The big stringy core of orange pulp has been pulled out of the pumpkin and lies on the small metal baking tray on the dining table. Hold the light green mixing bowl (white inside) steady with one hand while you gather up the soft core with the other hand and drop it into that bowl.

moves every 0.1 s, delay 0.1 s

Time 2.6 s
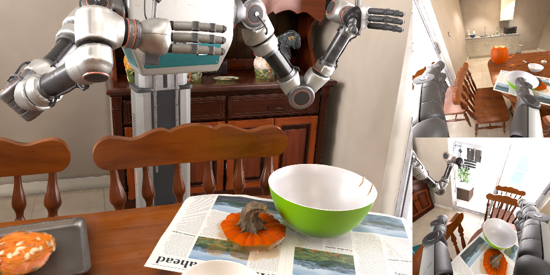C520 R499532489589517542545476414126t500425645i523574647m500574647r477574647e391567507 L628529580521511403403516481126t500576645i523426647m500426647r477426647e592599656

hold
Rt500496498i500504498m500504498r500504498
Rt500488493i500512494m500512494r500512494
Rt500479486i500522488m500522488r500522488
Rt500477482i500524484m500524484r500524484
Rt500482485i500517487m500517487r500517487
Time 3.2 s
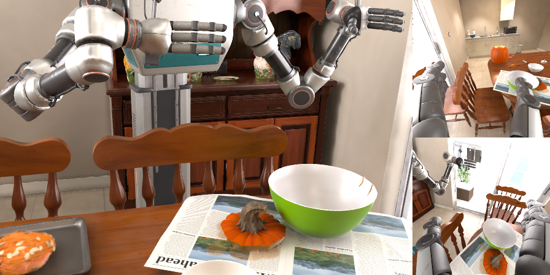C520 R499532489589517542545476414126t500412637i523590639m500590639r477590639e391567507 L628529580521511403403516481126t500576645i523426647m500426647r477426647e592599656

hold
hold
hold
R497504498501502502500t500502501i500498501m500498501r500498501 L499502496501500502500t500498500i500502500m500502500r500502500
R493509496502504503500t500505505i500494504m500494504r500494504 L497505492502500504500t500493500i500507500m500507500r500507500
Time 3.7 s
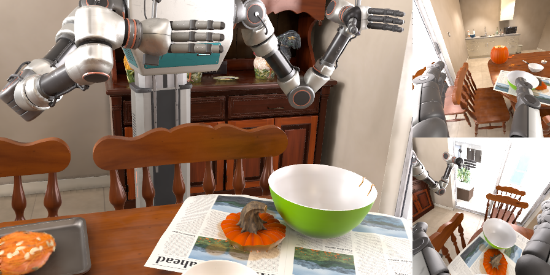C520 R499532489589517542545476414126t500398625i523601629m500601629r477601629e391567507 L628529580521512403403515481126t500576645i523426647m500426647r477426647e592599656

R487516493504508506500i500494503m500494503r500494503 L495510485503500508500t500488500i500512500m500512500r500512500
R483522489506511509500t500504504i500494503m500494503r500494503 L493513479504501511500t500489500i500511500m500511500r500511500
R480526488506513510500t500506505i500495503m500495503r500495503 L491515476505501513500t500491500i500511500m500511500r500511500
R479527487506513510500i500498501m500498501r500498501 L490517474505500514500t500493500i500511500m500511500r500511500
R478527488506513510500t500513508i500493504m500493504r500493504 L490517474506500513500t500494500i500511500m500511500r500511500
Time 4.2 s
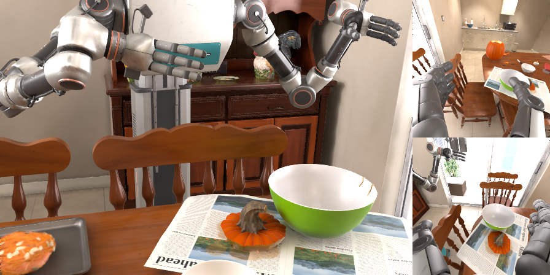C520 R490544483592528527530490405126t500404631i523592635m500592635r477592635e380566512 L625536569517522404402498482102t500562646i523442647m500442647r477442647e594598655

R478527488506514510500t500504502i500498501m500498501r500498501 L489517475506500513500t500494500i500511500m500511500r500511500e506497488
R477527488506514510500t500511506i500494503m500494503r500494503 L489517475506500513500t500493499i500511500m500511500r500511500e506497486
R476527488506514510500t500496498i500502499m500502499r500502499 L488516474507500513500t500492499i500511500m500511500r500511500e507495486
R476526488506515510500t500502502i500499501m500499501r500499501 L487517475508499512500t500491500i500511500m500511500r500511500e508494486
R476526488506515509500t500495497i500503499m500503499r500503499 L487517476508499512500t500490500i500512500m500512500r500512500e507496484
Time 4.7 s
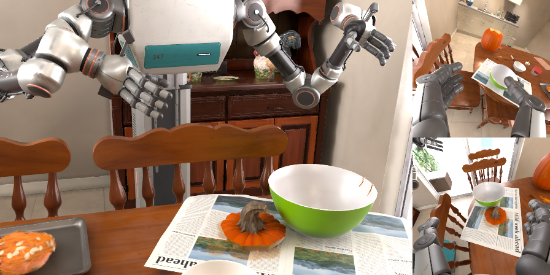C520 R478559476590543506504505400126t500412636i523588637m500588637r477588637e364562519 L618545555510536407405475480076t500552645i523459647m500459647r477459647e597596648

R475526489506515509500 L487517476508499512500t500490500i500511500m500511500r500511500
R474526489506515509500 L486517475508499512500t500490500i500505500m500505500r500505500
R473525488505515509500 L485518476508499512500t500491500i500505500m500505500r500505500
R473525489505515509500 L485518477509499511500t500488500
R473524489505515509500 L485518477509498511500t500499500i500502500m500502500r500502500e500498476
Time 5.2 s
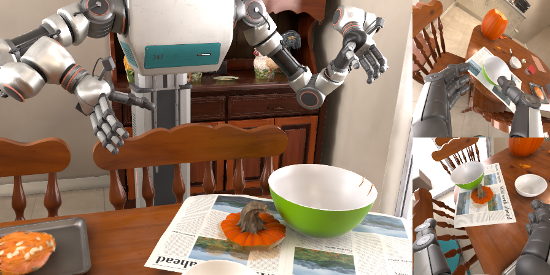C520 R463574468580558486474514404126t500409634i523590636m500590636r477590636e353554526 L610556541502552414414458473051t500539645i523471647m500471647r477471647e600594639

R472524489505515509500 L485519477509498511500t500491498i500506499m500506499r500506499e497499475
R471523489505515509500 L485519478510498511500t500497500i500500499m500500499r500500499e497499476
R470523490505516509500 L484519478510498510500t500495500i500499500m500499500r500499500e496499476
R469523490504516509500 L484520479510497510500t500493499i500502500m500502500r500502500e495499477
R469522490503516508500 L484521480510496510500t500484495i500508498m500508498r500508498e493500477
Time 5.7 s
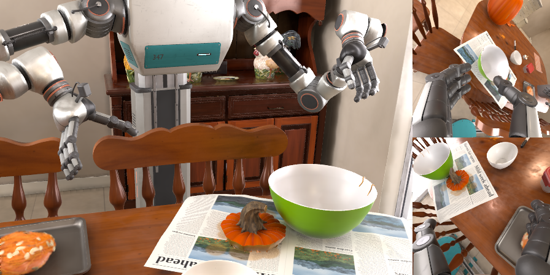C520 R447587462563572471445516418126t500408634i523590636m500590636r477590636e346546530 L602567528493566425425447461041t500532645i523473646m500473646r477473646e599593625

R468521489503516508500 L484521480510496509500t500499500i500499500m500499500r500499500e496497480
R468520489503516508500 L484521480511496508500e503492485
R468520490503516508500 L486521481511496508500e502493484
R467520491503516509500 L486522482511496508500e501494484
R466518490503517509500 L485523483511495508500e501492486
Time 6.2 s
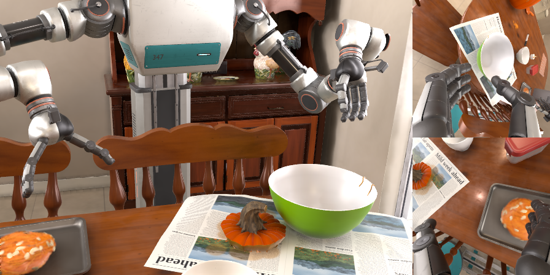C520 R429599456541582460421510440126t500408634i523590636m500590636r477590636e343542533 L593579518486578439439444444038t500528645i523473646m500473646r477473646e598591615

R466518490502517508500 L486523484511494507500
R465518490501516508500 L487523484511494507500e494497482
R466517491501516508500 L488523485511494507500e499494484
R470514492501514507500 L490520487509495505500e499494487
R476510493501512506500 L492517490507496504500
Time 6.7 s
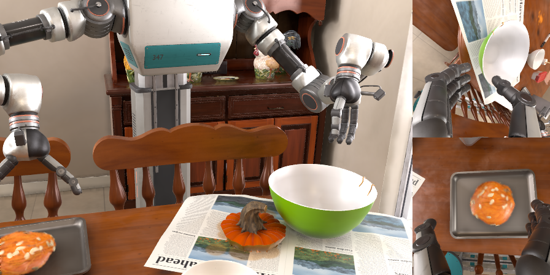C520 R409609450515587453405498468126t500408634i523590636m500590636r477590636e342541534 L586592509480587455453451427039t500529645i523472646m500472646r477472646e598588606

R483507495501508504500 L495511493505497503500
R490504497500505502500 L497507496504498501500
R495502499
hold
hold
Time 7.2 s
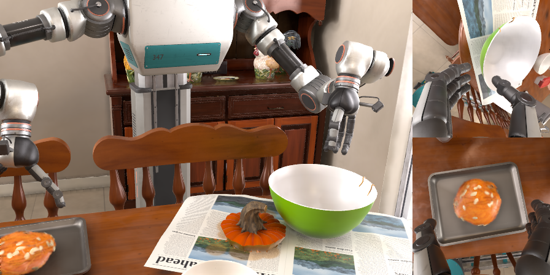C520 R402612448505588453403494478126t500408634i523590636m500590636r477590636e343542533 L584597506479589460458455421039t500529645i523472646m500472646r477472646e596587601

hold
R501504498 L502507496
R502510495 L503514492
R503517492 L502521488500499501500
R504522489500499501500 L499526487t500498500i500502500m500502500r500502500
R505524488 L496527488t500495500i500505500m500505500r500505500
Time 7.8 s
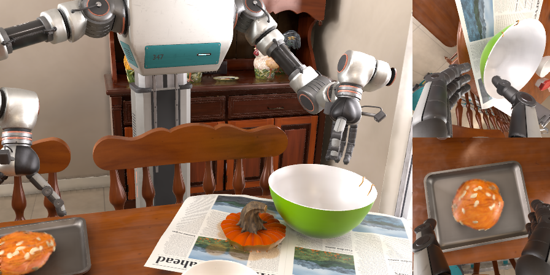C520 R403617445505588453403494478126t500408634i523590636m500590636r477590636e344545532 L585604502478589460459455421039t500529645i523472646m500472646r477472646e594588601

R505524488 L495524490499500499500
R504521490500500500500 L496517492t500495500i500505500m500505500r500505500e491506498
R503517492 L497510495t500495500i500505500m500505500r500505500
R502512494 L499504498t500495500i500505500m500505500r500505500
R501507497500499500500 Lt500495500i500505500m500505500r500505500
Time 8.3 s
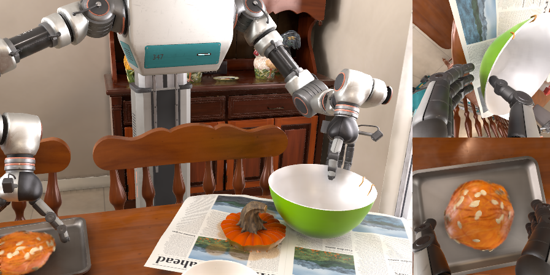C520 R405629439505588453403493477126t500408634i523590636m500590636r477590636e351554528 L583613498479589460458454421026t500523645i523479646m500479646r477479646e590591600

R501503499 L500500500t500496500i500505500m500505500r500505500
Lt500496500i500505500m500505500r500505500
Lt500496500i500505500m500505500r500505500
Lt500496500i500505500m500505500r500505500
Lt500496500i500505500m500505500r500505500
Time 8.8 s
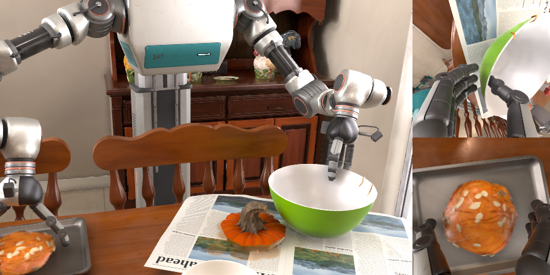C520 R406630439505588454403493476126t500408634i523590636m500590636r477590636e352555527 L583614498479589459458454421013t500517645i523487646m500487646r477487646e590591600

Lt500496500i500505500m500505500r500505500
Lt500496500i500505500m500505500r500505500
Lt500496500i500505500m500505500r500505500
Lt500496500i500504500m500504500r500504500
R500501500500501500500 Lt500499500i500500499m500501500r500500499
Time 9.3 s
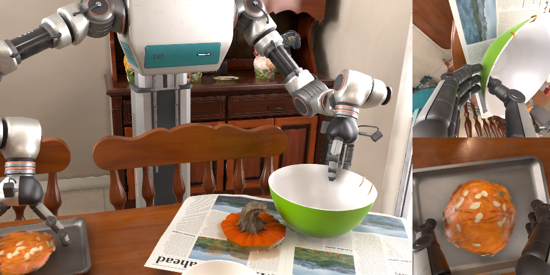C520 R406630439505588454403493476126t500408634i523590636m500590636r477590636e352555527 L583613498479589459458454421002t500512645i523494647m500493647r477494647e590591600

R500504500 Lt500495498i500502499m500503498r500502499
R500506500 Lt500490495i500504498m500506497r500504498
R500506499 Lt500488494i500505498m500507496r500505498
R500505500 Li500505498m500508497r500505498
R500505500 Li500503499
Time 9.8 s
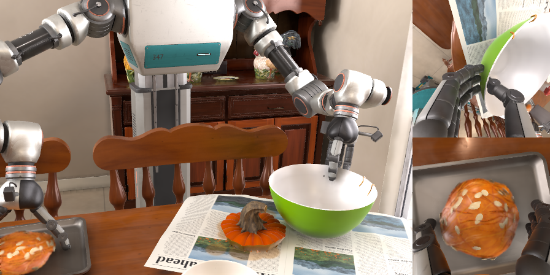C520 R406633439505588454403493477126t500408634i523590636m500590636r477590636e352556527 L583614498479589460458454421000t500510644i523497645m500493646r477496646e590591600

R499506500
R499507500 Lm500508497
R500500500500500500500
Rt500501501
R500501499500500501500
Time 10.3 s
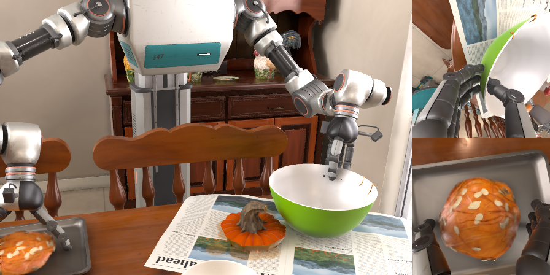C520 R406633439506588453403494477126t500407633i523590636m500590636r477591636e352556527 L583614498479589460458454421000t500510644i523497645m500493647r477496645e590591600

R500500500
Rr500499500
Rt500501501
Rt500503502i500496502m500496502r500496502
R500499500t500508506i500491506m500491506r500491506
R500498500t500512508i500488508m500488508r500490507
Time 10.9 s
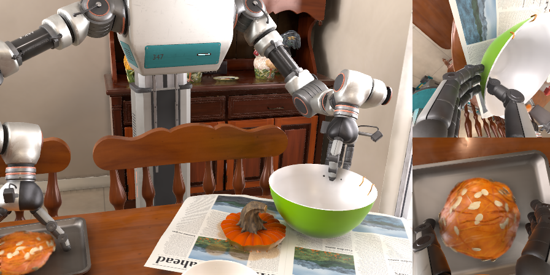C520 R406633439505588454403494477126t500408634i523589637m500589637r477589636e352556527 L583614498479589460458454421000t500510644i523497645m500493647r477496645e590591600

R500498500500501501500t500512508i500489507m500489507r500490507
R500498500t500513508i500489506m500489506r500489507
R499498500t500513506i500489503m500489503r500488505
R499498499499500501500t500513505i500490502m500490502r500487504
R500498499499500502500t500511502i500489500m500489500r500489502
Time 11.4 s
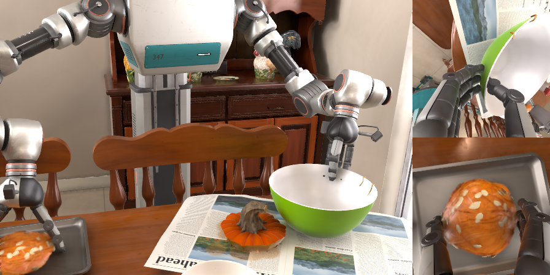C520 R406631439504588453403493478126t500421643i523571646m500571646r477576645e352556527 L583614498479589460458454421000t500510644i523497645m500493647r477496645e590591600

R500499500t500507502i500489500m500489500r500490501
Rt500506501i500495500m500495500r500489500
R499501500500501501500t500508501i500496500m500494500r500495500
Rt500513501r500494500
R500501499500500501500t500508502m500497501r500498501
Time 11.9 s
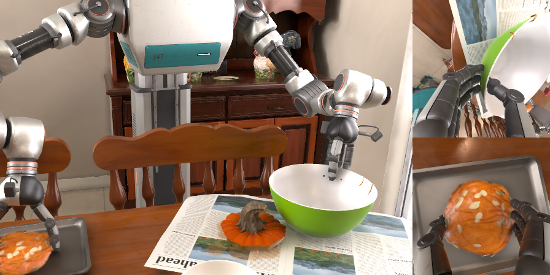C520 R406630439503588453403492479115t500429644i523559647m500562646r477562646e352555527 L583613498479589460458454421000t500510644i523497645m500493647r477496645e590591600

Rt500509503i500495501m500494501r500493501
Rt500513503i500491501m500490501r500491501
R500501500500501502500t500515503i500491501m500489501r500490501
Rt500515502i500493500m500489501r500491501
Rt500514501i500495500m500490501r500492500 Lt500490496m500509496
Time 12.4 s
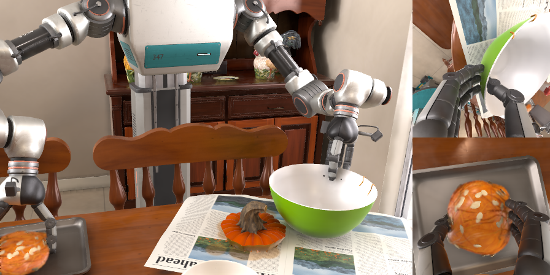C520 R406630439502588453403491479102t500437646i523550648m500557647r477554647e352555527 L583613498479589460458454421000t500510644i523497645m500493647r477496645e590591600

Ri500496500m500490501
Rt500509500m500492500
Rt500506500
Rt500502499i500500499m500495500r500497500
Rt500509500i500497499m500491500r500494500
Rt500517500i500492499m500487500r500489500
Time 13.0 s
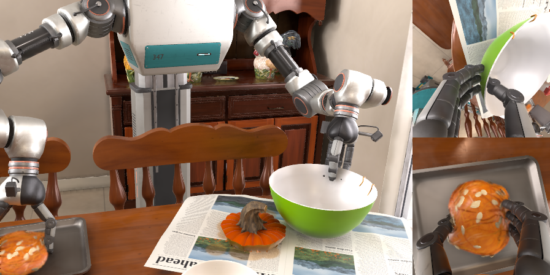C520 R406630439501588453403490479094t500442645i523546647m500553647r477550647e353555527 L583614498479589460458454421000t500510644i523497645m500493647r477496645e590591600

Rt500524499i500489499m500483499r500486499
Rt500523499i500490499m500484499r500486499
Rt500520498i500491499m500485499r500486499
Rt500517498i500491499m500485499r500487499
Rt500516498i500491499m500485499r500487499
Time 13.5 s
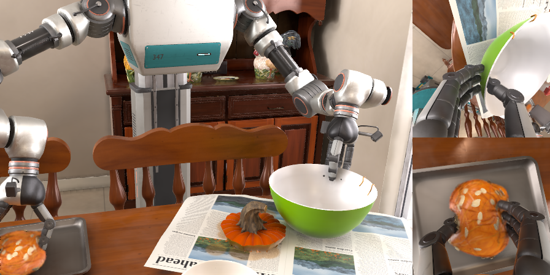C520 R406630439500588453403489479070t500456645i523537646m500544646r477542646e353555527 L583614498479589460458454421000t500510644i523497645m500493647r477496645e590591600

Rt500518498i500488499m500483499r500485499
Rt500518498i500488499m500483499r500484499
Rt500518497i500489499m500483498r500484499
Rt500518497i500489499m500484498r500485499
R501502500t500518496i500489498m500484497r500485498
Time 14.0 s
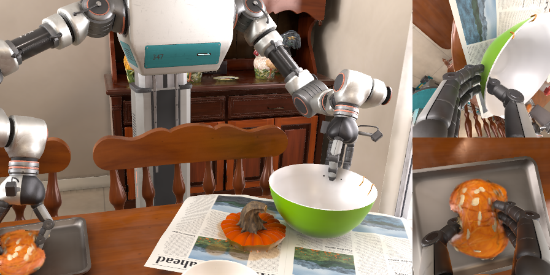C520 R405630439500588453403489479055t500463644i523530646m500536647r477535646e353555527 L583613498479589459458454421000t500510644i523497645m500493647r477496645e590591600

Ri500489498m500484498r500485498
Rt500517497i500489498m500484498r500485498
Rt500517497
Ri500490498m500485497r500486498
R501502500t500517496i500490498m500485497r500486498
Ri500490498r500486498
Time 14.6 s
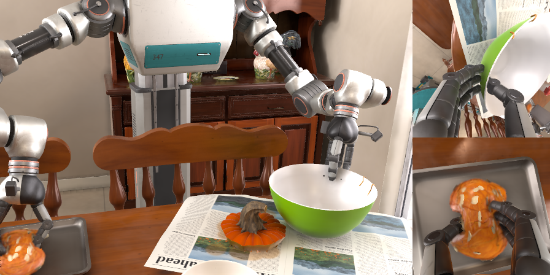C520 R405629439500588453403489479043t500469644i523524646m500529647r477529646e353555527 L583613498479589460458454421000t500510644i523497645m500493647r477496645e590591600

Rt500516496i500490498m500486497
Rt500516496i500490498m500486497r500487497
Rt500516496i500490498m500486497r500487497
Rt500516496m500486497
Rr500488498
R502500500t500514497m500488497
R502497501t500513497
R503491502t500512497
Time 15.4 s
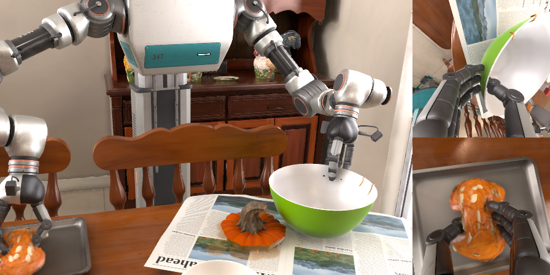C520 R406629439500588453403489479036t500472644i523520646m500525647r477523646e353555527 L583614498479589460458454421000t500510644i523497645m500493647r477496645e590591600

R504483503t500508498i500495499m500491498r500493498
R505475503t500509498i500495499
R506471504t500510498i500495499m500491498r500493498
R505469505t500512497i500494498m500490498r500492498
R505469505 Li500504498
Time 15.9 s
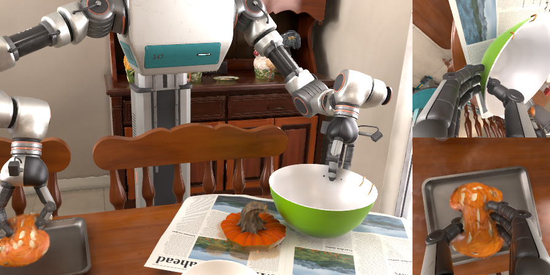C520 R408618441501588453403490479036t500470644i523518646m500524647r477522646e351552527 L583614498479589460458454421000t500510644i523497645m500493647r477496645e590591600

R505476504
R503484503
R502491501
R501496500i500496499
hold
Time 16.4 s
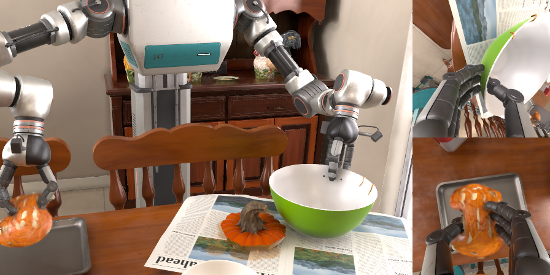C520 R410609442501588453403490479034t500471644i523517645m500523647r477521646e349548527 L583614498479589460458454421000t500510644i523497645m500493647r477496645e590591600

Rt500512497
R500499501i500496499m500491498r500493498
hold
R504496501
R509493502500499500500t500512497i500496499r500493498
R518487504500498499500
R527480505499498499500i500496499
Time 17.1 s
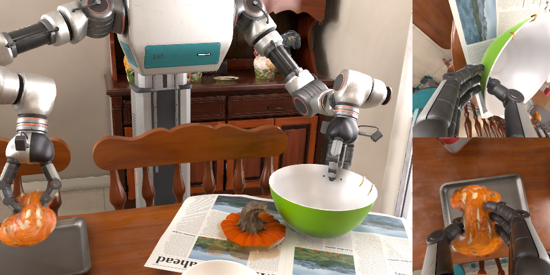C520 R412607443501588453403490478031t500472644i523516646m500522647r477520646e350548526 L583614498479589460458455421000t500510644i523497645m500493647r477496645e590591600

R536475506499497500500m500491497r500493498
R543474508500497500500
R547476509500497499500
R548479508500497499500i500496499
R549482509500496499500
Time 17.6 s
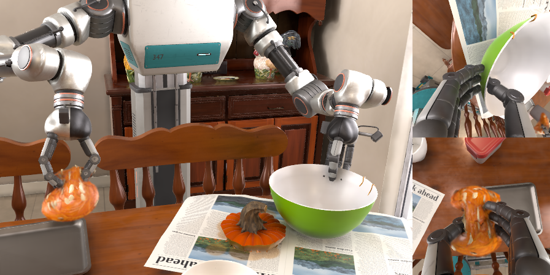C520 R435594447505588452404491473030t500473644i523515646m500521647r477519646e359551519 L583614498479589460458455421000t500510644i523497645m500493647r477496645e590591600

R550485509500496499500t500511497
R550488509500494499500i500496499r500493499
R550491509500492498500
R551494510499492498500t500511497m500491498
R551496510499492498500i500495498r500493498
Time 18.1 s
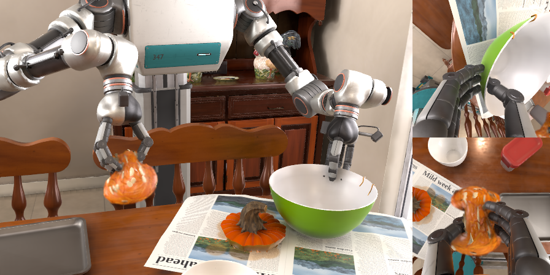C520 R462588452512588453407493463029t500474644i523515646m500520647r477518647e377555508 L583614498479589460458455421000t500510644i523498645m500493647r477496645e590591600

R551497510500493498500t500512497
R552498510500494498500
R552499510500494498500
R551499510499494498500m500491498r500493498
R551498510499494498500
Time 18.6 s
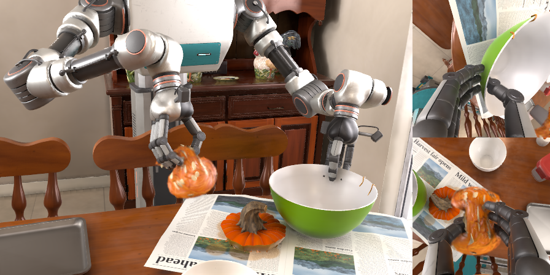C520 R491587458521587455413495451027t500475644i523514646m500520647r477518647e398558501 L583614498479589460458455421000t500510644i523498645m500493647r477496645e590591600

R551498510500493498500
R551498509500494498500i500495499m500491497r500493498e542503498
R551498510499494499500
R551498510499494498500t500512497
R551498510499494498500
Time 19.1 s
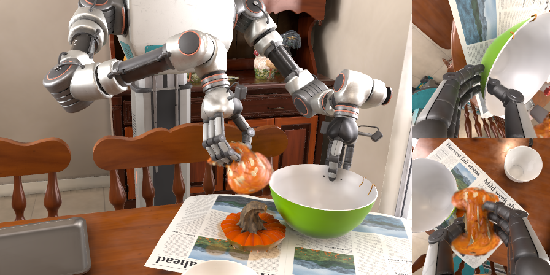C520 R520587463528586457419497441026t500475644i523513646m500519647r477517646e422559500 L583614498479589460458455421000t500510644i523498645m500493647r477496645e590591600

R551499510499494498500r500493498
R551498510499494498500i500495498m500491497
R551499510500493498500e542497510
R550499509500493498500
R547505508499493498500r500493498
